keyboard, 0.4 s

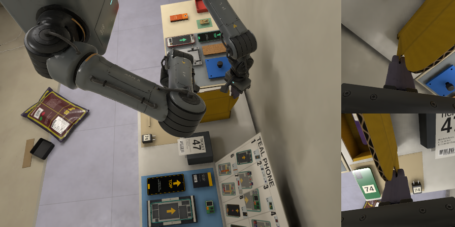R -93 913 575, 0 100 0, 8 0 -100, 2. L 158 913 618, 0 100 0, -59 0 80, 2. Base. Camera 1868, -11 85 51, 99 13 0

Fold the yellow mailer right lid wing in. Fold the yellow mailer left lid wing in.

R> d4 w15 e28 z2 L> a10 w10 q20 z2
